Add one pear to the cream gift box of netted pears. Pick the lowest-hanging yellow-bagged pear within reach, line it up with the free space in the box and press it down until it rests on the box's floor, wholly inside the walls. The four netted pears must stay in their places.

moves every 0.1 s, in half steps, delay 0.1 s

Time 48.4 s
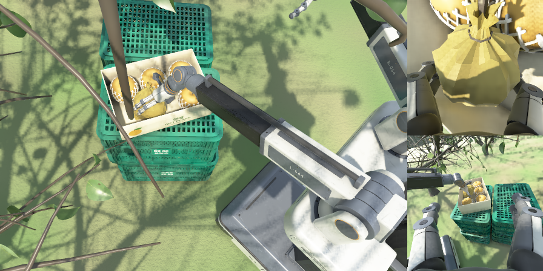C566 R591697471411534470473512596126t500425646i512574647m488574647e652676465 L477783405450586493569545557103t500559645i512436647m488443647e524721392

L501494496t500497501i500503501m500502501
Lt500501500i500499500m500499500
L500492498t500502500i500498500m500498500
Lt500502500i500497500m500497500
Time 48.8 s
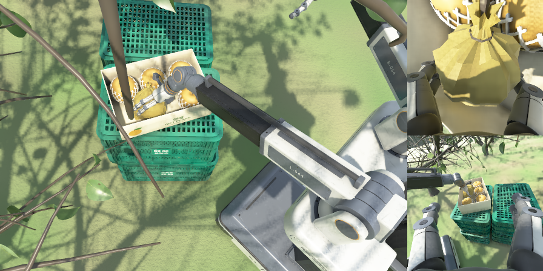C566 R591697471411534470473512596126t500425646i512574647m488574647e652676465 L477783405450586493569545557109t500563645i512434647m488441647e524721392

L502490499t500505501i500494500m500492500
L504484499t500511500i500488497m500484498
L506472499t500509500i500492498
L510460500t500507499i500497499
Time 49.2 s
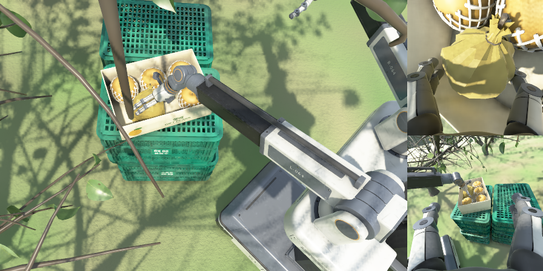C566 R591697471411534470473512596126t500425646i512574647m488574647e652676465 L478780405450586493569545557126t500574645i512424645m488427646e525719391

L512450501t500504499i500500501
L515436499t500502500
L516424500
L518414500t500499500
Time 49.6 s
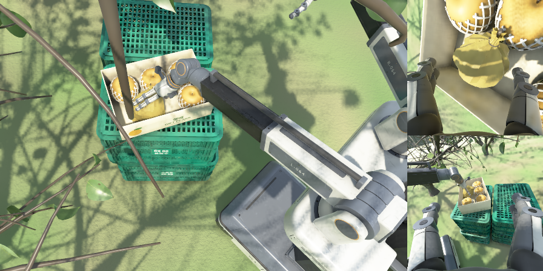C566 R591697471411534470473512596126t500425646i512574647m488574647e652676465 L480768405450586493569544557126t500578644i512423646m488425645e527709391

L518408502
L516404502
L515406499
L513416499
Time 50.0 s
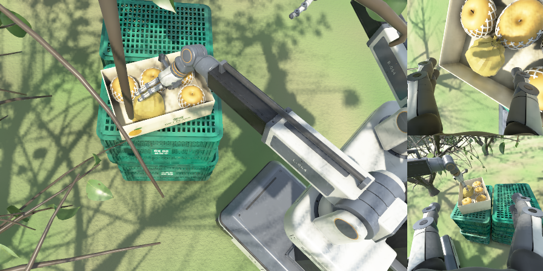C566 R591697471411534470473512596126t500425646i512574647m488574647e652676465 L483750406450586493569544557126t500577644i512424646m488425645e530693391

L511428498
L508444500
L506458499
L504478499
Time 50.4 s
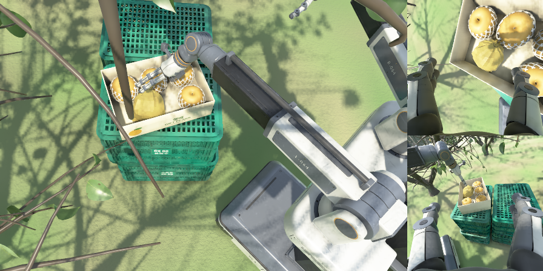C566 R591697471411534470473512596126t500425646i512574647m488574647e652676465 L485739406450586493569544557126t500577644i512424646m488425645e532683391

hold
hold
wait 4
L499498498
hold
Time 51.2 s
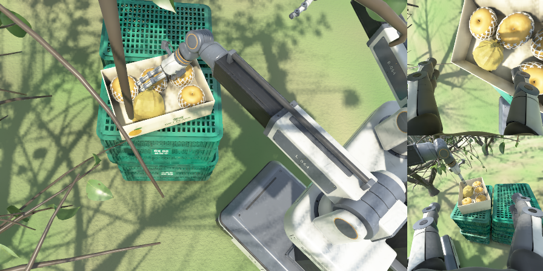C566 R591697471411534470473512596126t500425646i512574647m488574647e652676465 L485738406450586493569544557126t500577644i512424646m488425645e532683391

L500498498
hold
hold
hold
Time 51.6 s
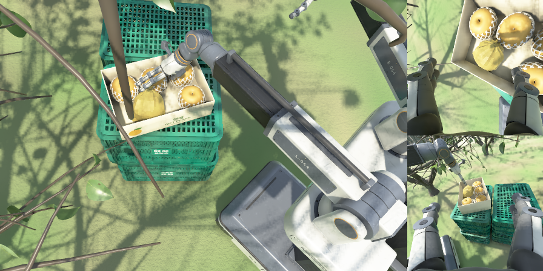C566 R591697471411534470473512596126t500425646i512574647m488574647e652676465 L485738406450586493569544557126t500577644i512424646m488425645e532683391

hold
hold
hold
hold
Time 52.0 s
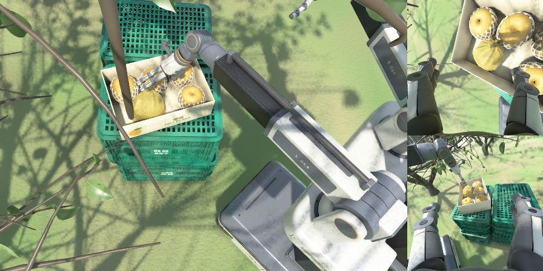C566 R591697471411534470473512596126t500425646i512574647m488574647e652676465 L485738406450586493569544557126t500577644i512424646m488425645e532683391

hold
hold
hold
hold
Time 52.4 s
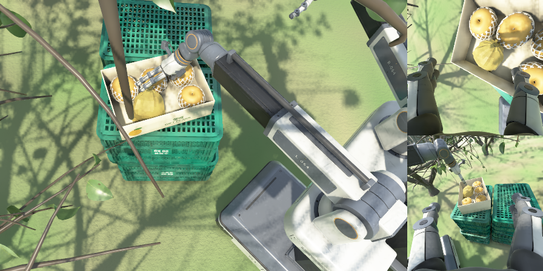C566 R591697471411534470473512596126t500425646i512574647m488574647e652676465 L485738406450586493569544557126t500577644i512424646m488425645e532683391

done
